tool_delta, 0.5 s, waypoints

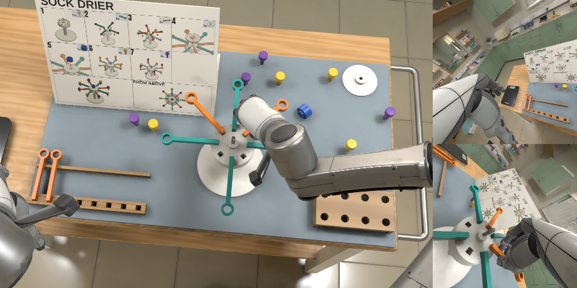R 92 988 416, 18 95 27, -64 -9 76, 9, tips 16 37 135, 26 62 136, 7 62 135, -11 58 130. L -282 682 157, 0 100 0, 64 0 -77, 104, tips 9 10 133, 25 -112 135, 6 -113 135, -11 -113 131. Base. Camera 1165, 0 94 35, 100 -1 0

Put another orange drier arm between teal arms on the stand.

R500500500500500500508t499497500i499506500m500505500r500509501 L500500500500500500500 B500499500
